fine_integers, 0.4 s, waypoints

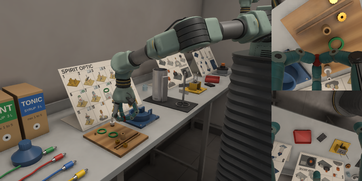R 394 -380 372, 0 0 -100, 0 100 0, 142, tips 0 -82 147, 71 41 147, -71 41 147. L 328 664 74, 1 0 -100, -24 97 0, 10, tips 0 13 132, 11 -6 132, -12 -7 132. Base. Camera -306 1088 458, 75 -58 -32, -61 -79 -1
39367,-38035,37169,-5,-31404,-16,14210,0,-8183,14668,7070,4080,14674,-7070,4080,14674,32786,66371,7356,-3798,31131,-47,1046,0,1327,13160,1081,-574,13150,-1230,-705,13171,0,0,0

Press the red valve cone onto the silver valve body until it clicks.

39351,-38013,37185,-5,-31405,-39,14210,0,-8180,14669,7068,4079,14675,-7068,4079,14675,33166,64842,11100,-3663,31173,-77,0,0,491,12612,-12,-58,12350,-83,-22,12392,-1,3,1
